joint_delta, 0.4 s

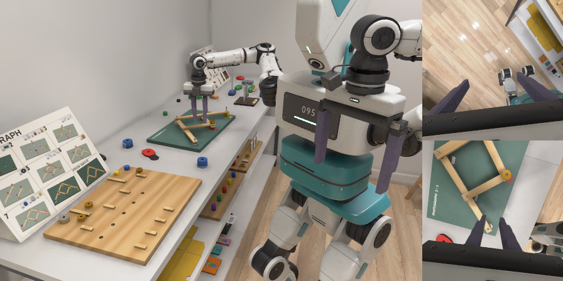R joints 69 133 -72 113 -76 87 123, 149 -591 899, -1 0 -100, -64 77 0, 35. L joints -9 138 37 105 -38 94 -143, 349 268 1107, 0 0 -100, 0 -100 0, 128. Torso joints 270. Base. Camera 887 571 1442, -51 -74 -43, -82 57 -2

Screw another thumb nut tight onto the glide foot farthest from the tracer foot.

R484330582526476539351500 L500500500500500500500500 B500500500
